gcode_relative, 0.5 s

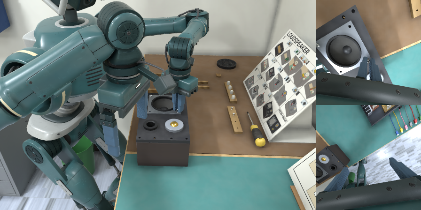R 381 -313 309, 0 0 -100, 0 -100 0, 110. L 375 32 136, 1 0 -100, 94 -33 1, 8. Base. Camera 591 -676 656, -31 76 -57, 93 38 0

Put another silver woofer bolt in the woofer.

T2 G91 G1 X-0.6 Y-0.4 Z-5.2 A0.0 B0.0 C0.0 S0.0
